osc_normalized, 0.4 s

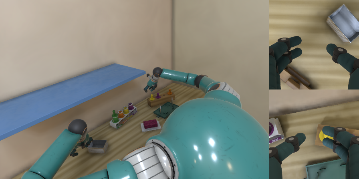R 651 -355 173, 55 -8 -83, -12 -99 1, 29, tips 0 -24 145, 12 22 146, -12 22 146. L 489 309 162, 47 1 -88, -2 -100 -3, 43, tips 0 30 145, 12 -30 147, -12 -29 147. Base. Camera -146 385 745, 72 -53 -45, -64 -76 -12

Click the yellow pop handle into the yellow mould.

[0.042, -0.191, -0.147, 0.007, 0.011, -0.080, 0.54, 0.000, 0.000, 0.000, 0.000, 0.000, 0.000, 0.000, 0.000, 0.000, 0.000, 0.000, 0.000, 0.000, 0.000, 0.000, 0.32, 0.000, 0.000, 0.000, 0.000, 0.000, 0.000, 0.000, 0.000, 0.000, 0.000, 0.000, 0.000]
